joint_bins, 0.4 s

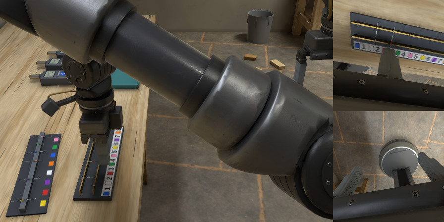R joints 141 -13 -130 97 -30 43 -154, 455 44 1004, 0 0 -100, 0 -100 0, 110. L joints -26 125 3 114 -53 20 30, 398 521 902, -1 -4 -100, 99 -15 0, 0. Torso joints 637. Camera -256 476 1397, 85 -11 -51, -12 -99 0

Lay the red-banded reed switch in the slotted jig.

128 128 128 128 128 128 128 255 125 127 129 128 130 126 128 0 128
